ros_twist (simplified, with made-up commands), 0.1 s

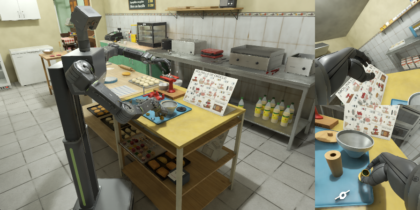R 490 137 48, -12 40 -91, 96 29 0, 9, tips 12 24 104, 13 55 105, 6 37 54, -8 33 49, -18 34 44. L 538 328 347, 56 -35 -75, -74 21 -64, 26, tips 12 -20 104, 20 -58 105, 5 -59 105, -9 -34 56, -18 -33 50. Base. Camera 491 -1223 765, -2 91 -42, 100 1 -3

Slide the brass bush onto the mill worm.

right_twist: {linear: {x: 0.002, y: -0.001, z: 0.099}, angular: {x: 0.00, y: 0.00, z: 0.00}}
right_gripper: {position: 0.000}
right_thumb: {thumb_x: 0.000, thumb_y: 0.000, thumb_z: 0.000}
right_index: {index_x: 0.000, index_y: 0.000, index_z: 0.000}
right_middle: {middle_x: 0.001, middle_y: 0.010, middle_z: -0.016}
right_ring: {ring_x: -0.009, ring_y: 0.009, ring_z: -0.016}
right_little: {little_x: 0.000, little_y: 0.000, little_z: 0.000}
left_twist: {linear: {x: 0.000, y: 0.000, z: 0.000}, angular: {x: 0.00, y: 0.00, z: 0.00}}
left_gripper: {position: 0.025}
left_thumb: {thumb_x: 0.000, thumb_y: 0.000, thumb_z: 0.000}
left_index: {index_x: 0.000, index_y: 0.000, index_z: 0.000}
left_middle: {middle_x: 0.000, middle_y: 0.000, middle_z: 0.000}
left_ring: {ring_x: 0.000, ring_y: 0.000, ring_z: 0.000}
left_little: {little_x: 0.000, little_y: 0.000, little_z: 0.000}
cmd_vel: {linear: {x: 0.000, y: 0.000}, angular: {z: 0.00}}
